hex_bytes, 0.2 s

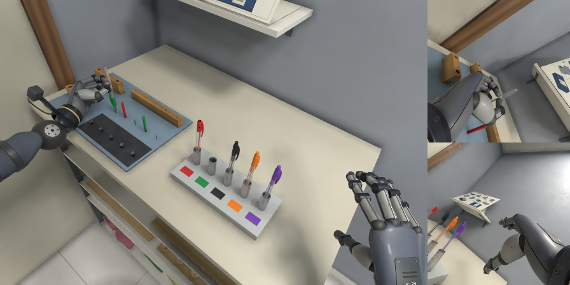R 257 372 216, -7 42 90, -3 -91 42, 96, tips 15 -12 123, 21 106 124, 4 106 125, -13 107 122, -28 104 102. L -263 435 632, 81 -13 57, 56 -8 -82, 0, tips 17 -35 106, 19 -54 108, 7 -45 64, -10 -42 57, -22 -41 52. Base. Camera 553, 6 72 69, 100 -8 0

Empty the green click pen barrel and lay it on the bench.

800800800800800800000800800800800800800800800800800800800800800800817803804800800800FFF800800800800800800800800800800800800800800800800800800
